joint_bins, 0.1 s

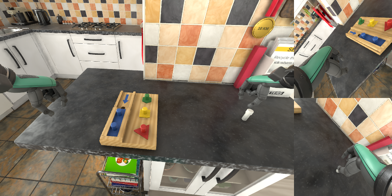R joints 101 96 -89 114 82 -59 17, 464 -424 107, 1 0 -100, 100 6 1, 18, tips 14 24 124, 15 70 125, 6 44 75, -10 40 66, -21 39 60. L joints 73 84 -54 126 86 -65 14, 448 253 137, 1 0 -100, -88 48 -1, 16, tips 15 -25 125, 15 -68 125, 7 -43 74, -10 -40 66, -21 -39 59. Torso joints 252. Base. Camera 139 -8 415, 77 -7 -64, -9 -100 1

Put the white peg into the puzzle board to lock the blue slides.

139 131 115 126 126 130 126 47 128 128 128 128 128 128 128 128 128 128 128 128 128 128 128 136 129 118 129 128 131 128 39 128 128 128 128 128 128 128 128 128 128 128 128 128 128 128 130 128 128 128
